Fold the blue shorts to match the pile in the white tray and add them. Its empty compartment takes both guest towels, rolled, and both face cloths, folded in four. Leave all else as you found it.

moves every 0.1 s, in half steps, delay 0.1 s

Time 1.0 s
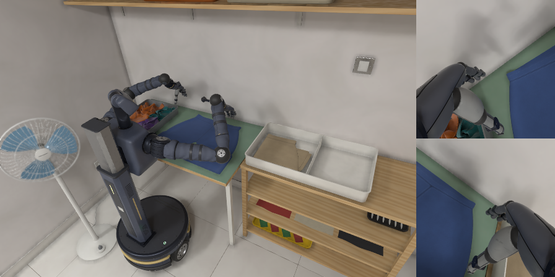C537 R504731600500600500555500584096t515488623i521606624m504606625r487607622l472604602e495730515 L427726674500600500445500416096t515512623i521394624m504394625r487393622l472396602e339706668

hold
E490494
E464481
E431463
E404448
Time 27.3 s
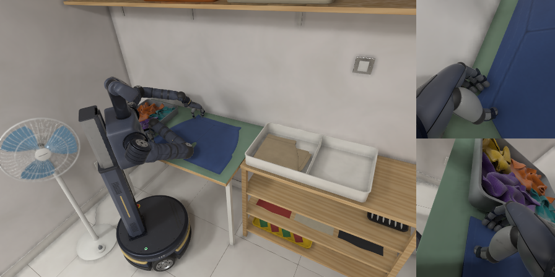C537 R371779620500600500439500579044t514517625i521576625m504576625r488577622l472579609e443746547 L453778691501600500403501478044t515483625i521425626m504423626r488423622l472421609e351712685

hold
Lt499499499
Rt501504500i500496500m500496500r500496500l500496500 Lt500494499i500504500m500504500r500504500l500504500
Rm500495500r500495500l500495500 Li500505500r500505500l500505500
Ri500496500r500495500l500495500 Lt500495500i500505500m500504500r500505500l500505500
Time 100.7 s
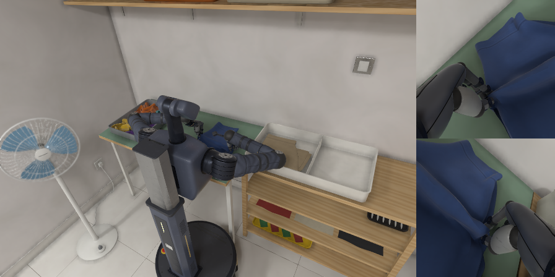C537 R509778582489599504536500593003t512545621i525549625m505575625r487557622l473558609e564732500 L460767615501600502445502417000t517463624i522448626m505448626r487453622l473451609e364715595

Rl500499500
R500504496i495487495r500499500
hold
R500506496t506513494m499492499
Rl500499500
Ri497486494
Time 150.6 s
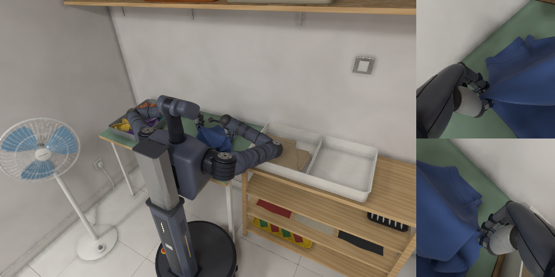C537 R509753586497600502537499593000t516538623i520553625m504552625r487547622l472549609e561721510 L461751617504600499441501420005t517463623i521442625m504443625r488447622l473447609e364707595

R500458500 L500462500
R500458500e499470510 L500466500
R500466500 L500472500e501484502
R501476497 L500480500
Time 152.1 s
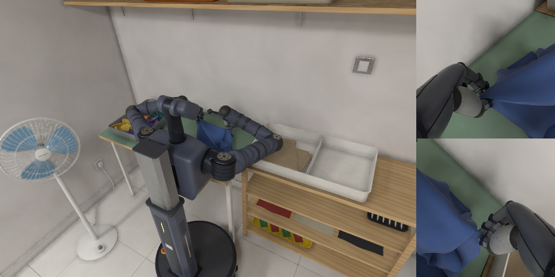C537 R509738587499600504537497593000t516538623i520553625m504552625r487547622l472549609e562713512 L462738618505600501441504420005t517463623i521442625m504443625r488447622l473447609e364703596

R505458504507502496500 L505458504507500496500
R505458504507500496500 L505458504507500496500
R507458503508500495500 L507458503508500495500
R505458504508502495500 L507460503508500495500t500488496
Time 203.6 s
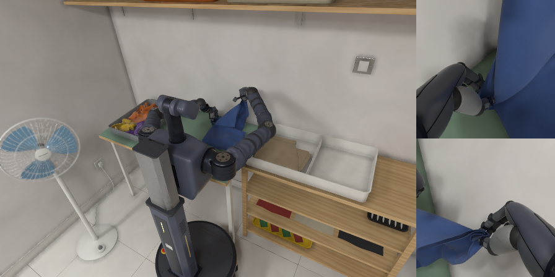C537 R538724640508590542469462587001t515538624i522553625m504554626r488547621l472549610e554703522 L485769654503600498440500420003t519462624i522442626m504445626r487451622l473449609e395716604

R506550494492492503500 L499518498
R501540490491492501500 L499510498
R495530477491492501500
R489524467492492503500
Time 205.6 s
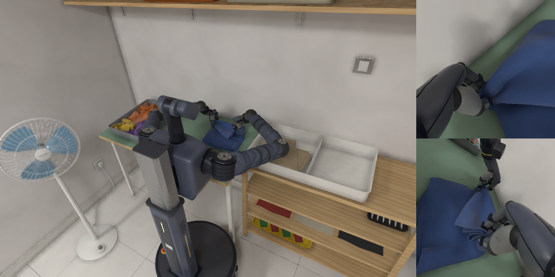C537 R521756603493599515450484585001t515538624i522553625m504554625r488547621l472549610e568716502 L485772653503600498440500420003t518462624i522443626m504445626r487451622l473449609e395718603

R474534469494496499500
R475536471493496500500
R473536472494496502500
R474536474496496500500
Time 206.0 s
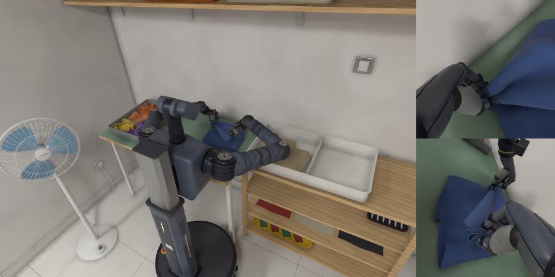C537 R516764596493599510448488584001t515538624i522553625m504554625r488547621l472549610e568719500 L485772653503600498440500420003t518462624i522443626m504445626r487451622l473449609e395718603

R472538475494496499500
R471536476494496499500
R477528482497496499500
R485522488497498499500
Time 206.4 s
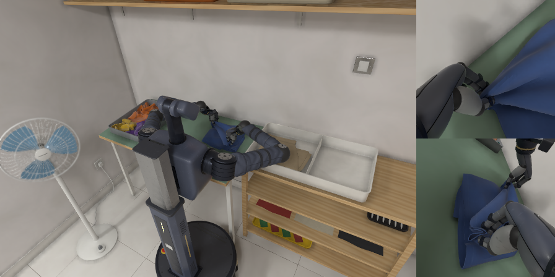C537 R510771590493600506445491583001t515538624i522553625m504554625r488547621l472549610e568722500 L485772653503600498440500420003t518462624i522443626m504445626r487451622l473449609e395718603

R493510493
hold
R499500498
hold
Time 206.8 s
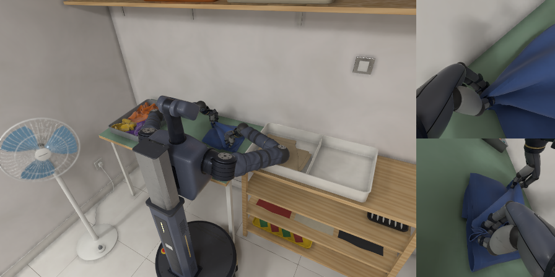C537 R507774589493600505444492583001t515538624i522553626m504553625r488547621l472549610e567723500 L485772653503600498440500420003t518462624i522443626m504445626r487451622l473449609e395718603

hold
R500498500500498500500t501505498i499498499m500502500r499506501l499506501
R499496498t500493500i499510500m500512500r499514501l498515501
Rt500484501i500519501m500513500r499523501l500522500
Rt500482501i500517499m500514500r500518500
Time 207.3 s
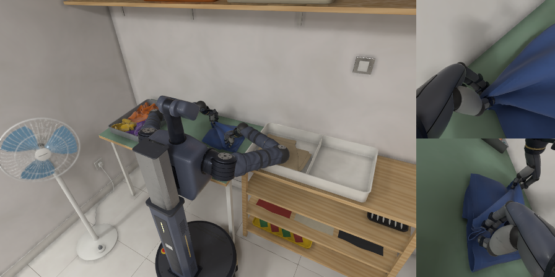C537 R507774588493600505444492582016t515532624i521563626m504563625r487560622l471563611e567723500 L485772653503600498440500420003t518462624i522443626m504445626r487451622l473449609e395718603

Rt500488500m500510500r501509499l501509499
Rt500496500i500503499m500506500r501505499l501506499
hold
Rr500503500
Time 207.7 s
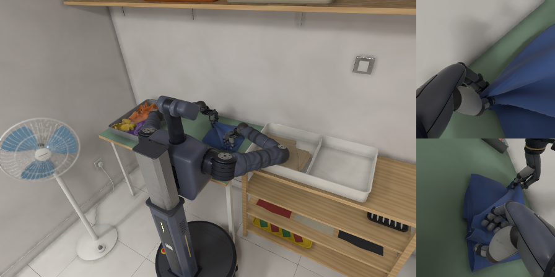C537 R507774588493600505444492582037t515521624i521573625m504572625r488571622l472574609e567723500 L485772653503600498440500420003t518462624i522443626m504445626r487451622l473449609e395718603

hold
hold
R504482500498504501500t500492500i500508500m500508500r500509500l500508500
R511464498498508501500t500490500i500510500m500510500r500511500l501508500e508476497
R516452499497512499500t500491500e511468495
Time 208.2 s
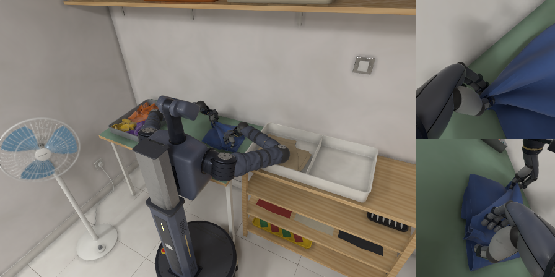C537 R508771588493600504445492583045t515517624i521577625m504577625r488577622l472580609e568723499 L485772653503600498440500420003t518462624i522443626m504445626r487451622l473449609e395718603

R519452500497516499500m500504500l500504500e508472497
R519462504497522499500r500501500e507478496
R521478508497526499500e505482497
R522488512497530499500
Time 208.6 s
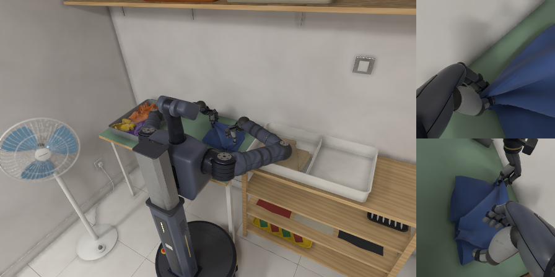C537 R513762589494600503460494591057t515511624i521583625m504583625r488584622l472586609e570716498 L485772653503600498440500420003t518462624i522443626m504445626r487451622l473449609e395718603

R525490517497532499500
R527490521497532499500
R529492527499532498500
R529494531499532498500
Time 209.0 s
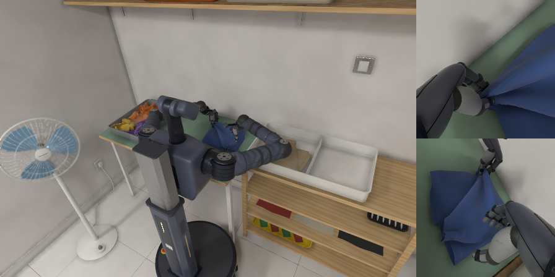C537 R518760593495600503480496598057t515511624i521583625m504583625r488584622l472586609e569715499 L485772653503600498440500420003t518462624i522443626m504445626r487451622l473449609e395718603

R531494535497532499500
R535496540497532499500
R534498542499530498500
R527498535499524498500
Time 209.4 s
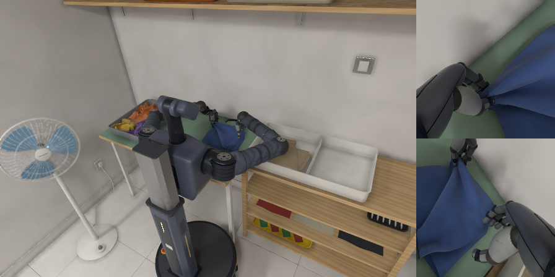C537 R525760601496600502504498600057t515511624i521583625m504583625r488584622l472586609e567714504 L485772653503600498440500420003t518462624i522443626m504445626r487451622l473449609e395718603

R518498524499518498500
R510500512
hold
R500500500
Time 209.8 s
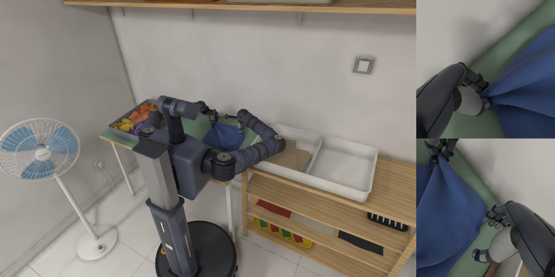C537 R529759605497600502515499599057t515511624i521583625m504583625r488584622l472586609e564714508 L485772653503600498440500420003t518462624i522443626m504445626r487451622l473449609e395718603

R499500498500500500500
R500500500500502500500t500499500i500501500m500501500
R504502510500504500500
R506504520499508498500e489494516
R508508531499512498500e480492529
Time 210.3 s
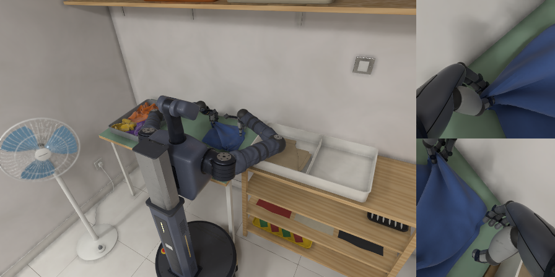C537 R529760606497600502516499599058t515510624i521583625m504583625r488584622l472586609e564714509 L485772653503600498440500420003t518462624i522443626m504445626r487451622l473449609e395718603

R509510537499516498500
R512512537498518497500
R515514538498518497500
R515514538499518498500
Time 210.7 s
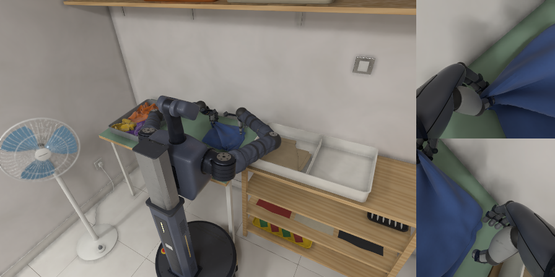C537 R532762614499600500529500596059t515510624i521583625m504584625r488584622l472586609e557713517 L485772653503600498440500420003t518462624i522443626m504445626r487451622l473449609e395718603

R514516536501518497500
R512518535501514497500
R511520533502512499500
R510516527502510499500
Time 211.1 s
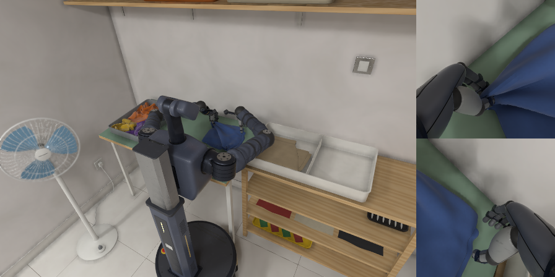C537 R535766622500600500540500592059t515510624i521583625m504584625r488584622l472586609e550715524 L485772653503600498440500420003t518462624i522443626m504445626r487451622l473449609e395718603

R506512517502506499500
R504506507
hold
hold
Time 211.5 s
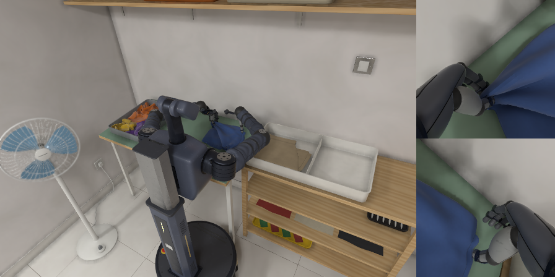C537 R536768626500600500543500590059t515510624i521583625m504584625r488584622l472586609e548716525 L485772653503600498440500420003t518462624i522443626m504445626r487451622l473449609e395718603

hold
R498504501
R497510502498500501500
R497516502
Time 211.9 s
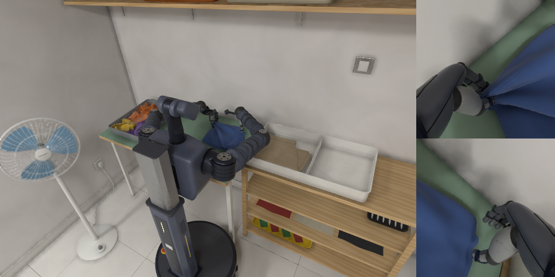C537 R536769626500600501543499590059t515510624i521583625m504584625r488584622l472586609e548716525 L485772653503600498440500420003t518462624i522443626m504445626r487451622l473449609e395718603

R497520502498500501500
R494522502498500501500
R494522502498500501500
R497522502498502501500 Lt499485494
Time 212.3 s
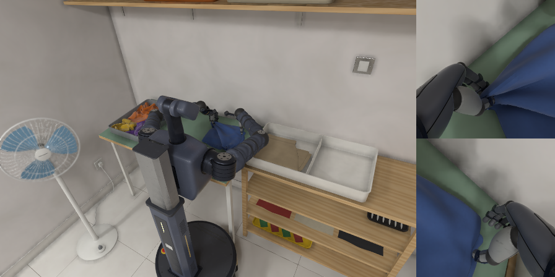C537 R535773626499600499543501590059t515510624i521583625m504584625r488584622l472586609e546718526 L485772653503600498440500420003t518462624i522443626m504445626r487451622l473449609e395718603

R497520502497500502500
R497516502
R497512499
hold
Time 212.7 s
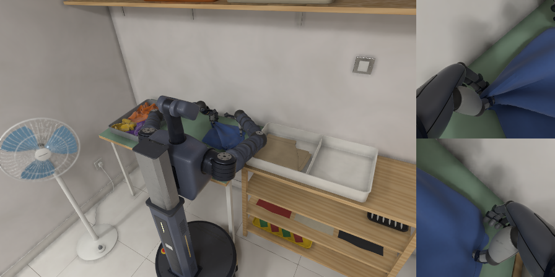C537 R534777627498600497543503590059t515510624i521583625m504584625r488584622l472586609e544720527 L485772653503600498440500420003t518462624i522443626m504445626r487451622l473449609e395718603

R500502500
hold
hold
hold
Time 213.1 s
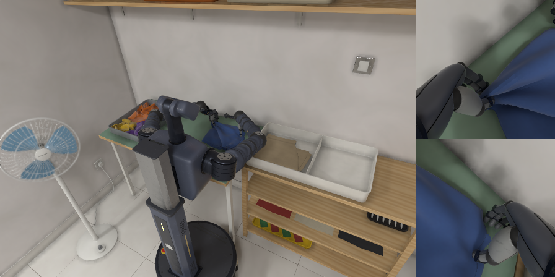C537 R534778627498600497543503590059t515510624i521583625m504584625r488584622l472586609e544720527 L485772653503600498440500420003t518462624i522443626m504445626r487451622l473449609e395718603

Rt500509500i500491500m500492500r500492500l500492500
R502502503t500512500i500487500m500488500r500488500l500488500
R503504505t500512500i500488500m500488500r500488500l500489500
R503504505t500511500i500488500m500488500r500488500l500489500
R503504505t501511500i500496500m500495500r500495500l500495500
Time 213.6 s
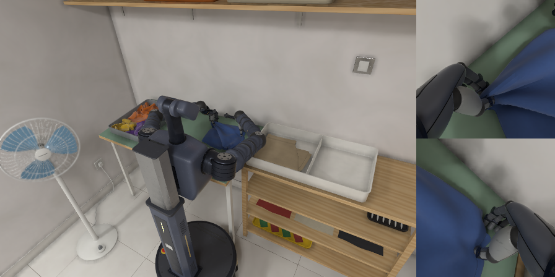C537 R534778627498600497543503590040t514518625i521572625m504573625r488573622l472575609e543721528 L485772653503600498440500420003t518462624i522443626m504445626r487451622l473449609e395718603

R504506507t501499500i500495500m500495500r500495500l500495500
R504506507t501509498i500496499m500497499r500494500l500494500
R503506508t502526493i499487497m500493498r500493500l500493500
R503506508t504541485i499482493m501490496
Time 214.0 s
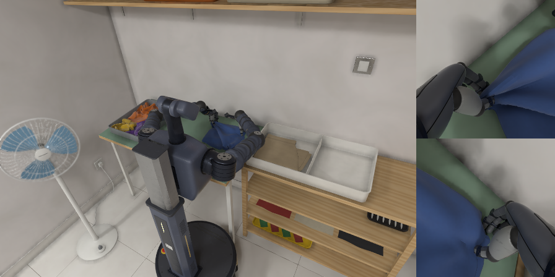C537 R535778628498600497543504590030t514519625i521564625m504565625r488563622l472565609e542720529 L485772653503600498440500420003t518462624i522443626m504445626r487451622l473449609e395718603

R504506507t505541483i499483493m501490496
R504504507t503525489i500488496m500493498r500497500l500497500
R506502506t503518492i500490497
R506504506t503515495i499491498m500494499r500497500l500496500
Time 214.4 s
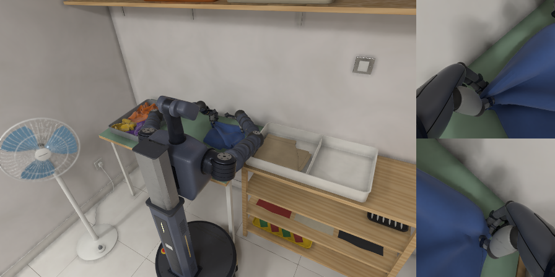C537 R535779629498600497543504590004t515539620i521556623m504560623r488560622l472562609e541721529 L485772653503600498440500420003t518462624i522443626m504445626r487451622l473449609e395718603

R504506507t502510497i499493498r500496500l501496500
R504506507499502498500t501506499i499495499m501496500r500496500
R507506507t501504500i500497500r500496500l500497500
R506506506t501502500i500498500m500498500
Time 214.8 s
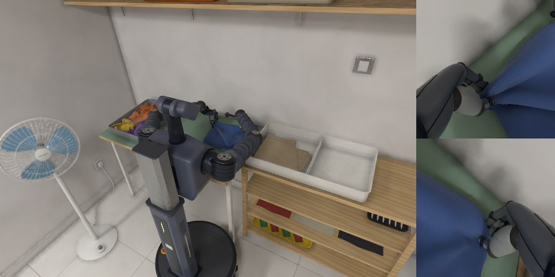C537 R536778630498600497544504590005t515536622i521555624m504557625r488554622l473557609e539720531 L485772653503600498440500420003t518462624i522443626m504445626r487451622l473449609e395718603

Rt501502500r500498500l500498500
Rt500502500i500499500l500498500
Rt500501500m500499500
Rt500501500i500500501
Rt500501500
Rr500499500
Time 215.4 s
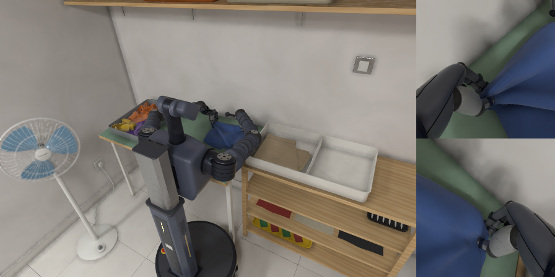C537 R536778631498600497544504590009t516533624i521556626m504557625r488551622l472553609e538720531 L485772653503600498440500420003t518462624i522443626m504445626r487451622l473449609e395718603

Rt500501500l500499500
Rt500505499i500497498m500498499
Rt500510498i500495498m500497499
Rt501514496i499493497m500496498
hold
Rm500496499r500499500
Rt501513496
hold
Ri500493498
Rl501499500
Rt501514496
Rr500499500
Rm501496499
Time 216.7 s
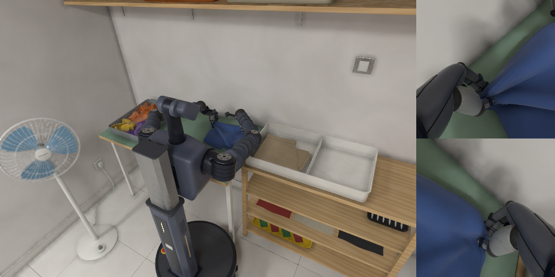C537 R536778631498600497544504590005t515535624i521554625m504554625r488549622l473551609e538720531 L485772653503600498440500420003t518462624i522443626m504445626r487451622l473449609e395718603

Ri499493498l500499500
R503504501 L501500502
R502498499t501515495i499492497m500496498r500499500 L501496502
R501488497l500499500 L501492502
R500474496m500496498 L500486500
R498468494500498500500 L499482498
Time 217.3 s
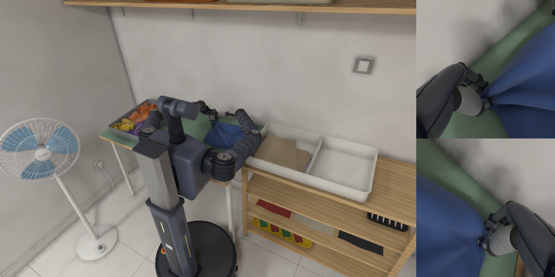C537 R536777631498600497544504590003t515535624i520553625m504553625r488549622l473550610e539720531 L485771654503600498440500420003t518462624i522443626m504445626r487451622l473449609e395717603

R496466493 L498482497
R495466492 L500480496e497484502
R495468492503500501500 L500480496
R495470489 L498478497
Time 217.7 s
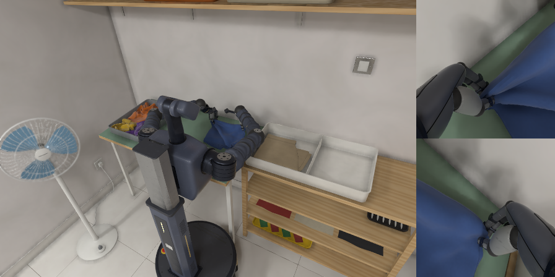C537 R535769629499600497543503590002t515536624i520553625m504553625r488548622l473550610e543716529 L485767653503600498440500420003t518462624i522443626m504445626r487451622l473449609e394714604

R494470487 L497478495
R493468488503500501500 L497474495
R491470486 L496474493
R493470485503500501500 L495474492
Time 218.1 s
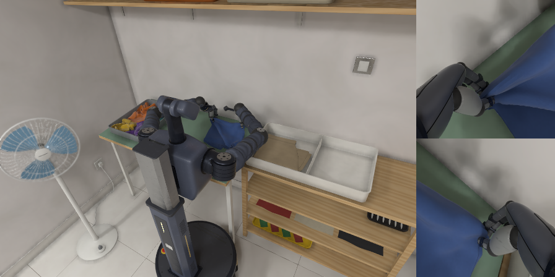C537 R534763627498600499543502590002t515536624i520553625m504553625r488548622l473550610e546714527 L484763652503600498440500420003t518462624i522443626m504445626r487451622l473449609e393713604

R492472484 L495472492
R489472483501500502500e515486490 L495470492
R489472483501500502500e515482490 L494470490
R490474485501500502500 L495472492
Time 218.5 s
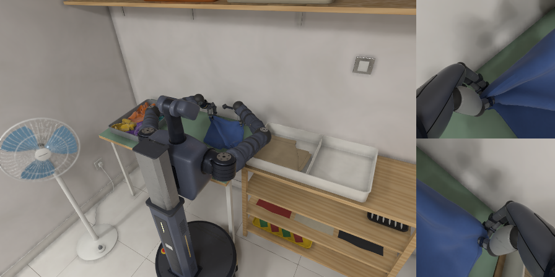C537 R532757624498600500543501590002t515536624i520553625m504553625r488548622l473550610e550712525 L483757650503600498440500420003t518462624i522443626m504445626r487451622l473449609e391711604

R491482486501500502500 L494478494
R495490492 L497486495
hold
R500498500
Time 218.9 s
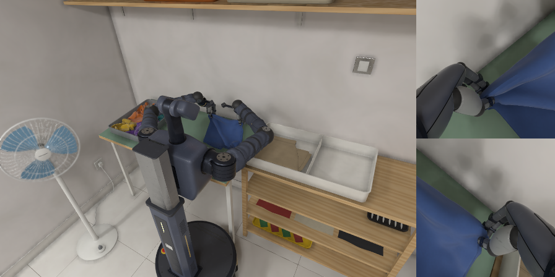C537 R530753621497600501543500590002t515536624i520553625m504553625r488548622l473550610e552710523 L482752649503600498440500420003t518462624i522443626m504445626r487451622l473449609e389709604

hold
hold
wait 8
R494488490502500499500 L496490493502500499500
R487476480503498498500 L490478485503500498500
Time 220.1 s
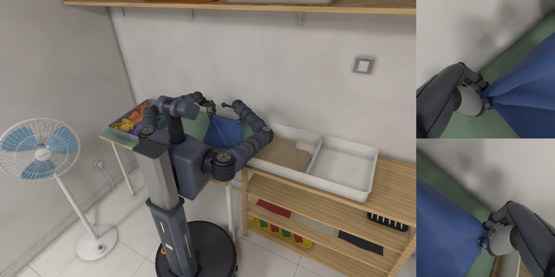C537 R530753621497600501543500590002t515536624i520553625m504553625r488548622l473550610e552710523 L482752649503600498440500420003t518462624i522443626m504445626r487451622l473449609e389709604

R481464470507498496500 L485464476505500497500
R479458463507498496500 L480458472507500496500
R478454462507498496500 L482454471507500496500
R480452465507498496500 L484454475507500496500e470478493
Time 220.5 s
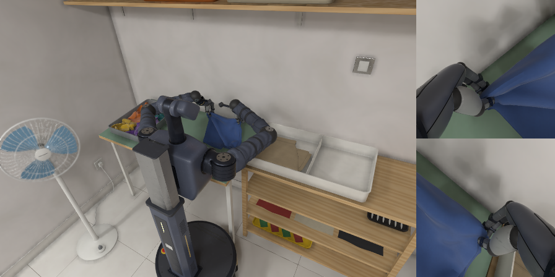C537 R527746615499600505542495591002t515536624i520553625m504553625r488548622l473550610e556708519 L479746644505600502440504420003t518462624i522443626m504445626r487451622l473449609e384707603

R482450468507498496500 L486452478507500496500
R485450472505498497500 L489452479505500497500
R491452478505498497500 L491452482505500497500
R494450483507498496500 L493450485507500496500
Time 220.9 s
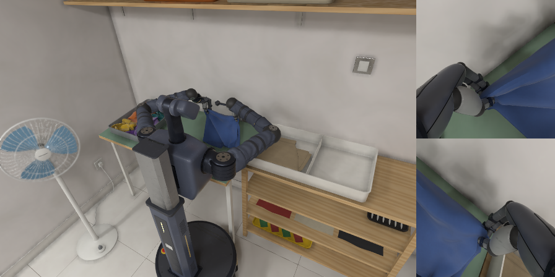C537 R523735608503599511540489591002t515536624i520553625m504553625r488548622l473550610e560702516 L476735639508599507441511420003t518462624i522443626m504445626r487451622l473449609e378702602

R496448486507498496500e506468491 L495450489508500495500
R499446487507500496500 L498448489508500495500
R503446486508500495500 L501448487508500495500e496478498
R506446487508500495500 L506446487508500495500
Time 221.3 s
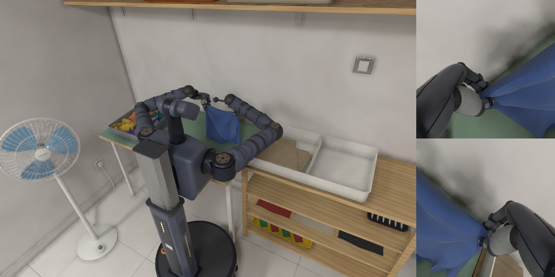C537 R522724605506598517539482590002t515536624i520553625m504553625r488548622l473550610e561696513 L475724637512598513441518421003t518462624i522443626m504445626r487451622l473449609e377699601

R509446485508500495500 L509446485508500495500
R511444484508500495500 L511444484508500495500
R513444483508500495500 L513444483508500495500
R515444483508500495500 L515442483507500493500
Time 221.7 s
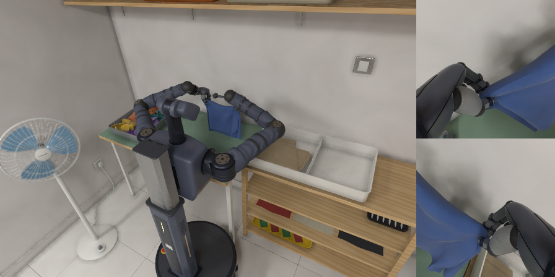C537 R524712602510597523538475589002t515536624i520553625m504553625r488548622l473550610e563692510 L477712634516597519442525422003t518462624i522443626m504445626r487451622l473449609e378695601

R518444484508500495500e511470479 L517442482508500495500
R516444485508500495500e509470480 L518444484508500495500
R513454487507500496500 L515454486507500496500
R510470489 L509468492505500497500
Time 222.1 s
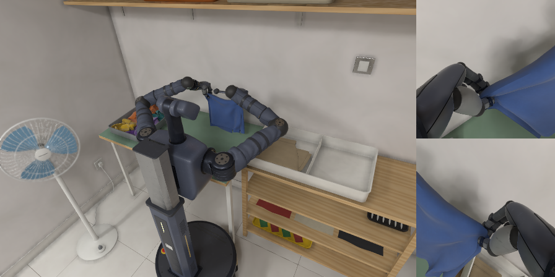C537 R528700599514595529537467587002t515536624i520553625m504553625r488548622l473550610e565687506 L481700631520595525443532424003t518462624i522443626m504445626r487451622l473449609e382691602

R506484494501500497500 L505482497
R502494499
hold
hold
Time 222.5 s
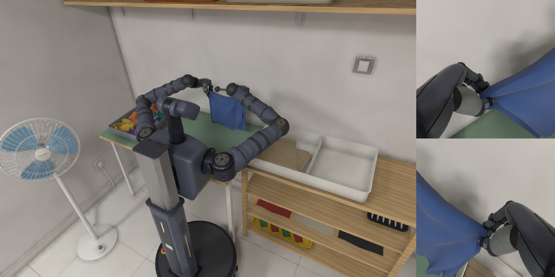C537 R529697599516594530537466587002t515536624i520553625m504553625r488548622l473550609e565686506 L482697630521594527444534425003t518462624i522443626m504445626r487451622l473449609e383690602

hold
hold
hold
hold
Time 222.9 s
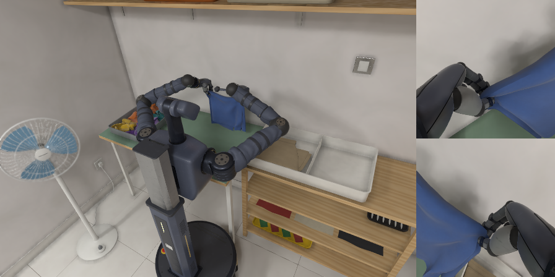C537 R529697599516594530537466587002t515536624i520553625m504553625r488548622l473550610e565686506 L482697630521594527444534425003t518462624i522443626m504445626r487451622l473449609e383690602

hold
hold
hold
hold
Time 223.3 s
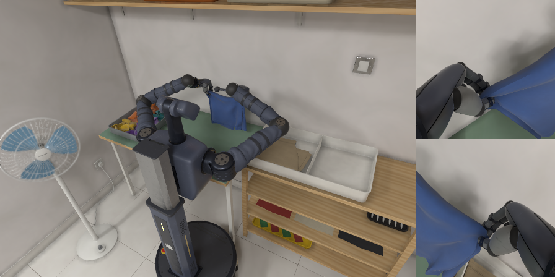C537 R529697599516594530537466587002t515536624i520553625m504553625r488548622l473550609e565686506 L482697630521594527444534425003t518462624i522443626m504445626r487451622l473449609e383690602

hold
hold
hold
hold
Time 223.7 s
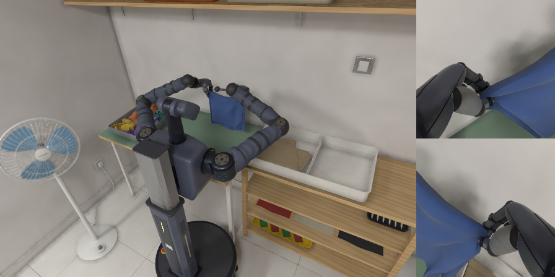C537 R529697599516594530537466587002t515536624i520553625m504553625r488548622l473550610e565686506 L482697630521594527444534425003t518462624i522443626m504445626r487451622l473449609e383690602

hold
hold
hold
hold
